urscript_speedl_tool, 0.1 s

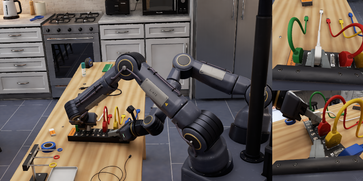R -141 759 1389, -81 38 44, 48 1 88, 0. L -245 742 1451, 11 67 73, 99 0 -15, 14. Base. Camera 803, -2 37 93, 100 4 0

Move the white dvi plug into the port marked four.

speedl(in_tool([0.000, 0.000, 0.000, 0.00, 0.00, 0.00]), a=5) # right
rq_move(255) # right
speedl(in_tool([0.008, 0.003, -0.010, 0.00, 0.00, 0.00]), a=5) # left
rq_move(255) # left
set_base([0.000, 0.000, 0.00])
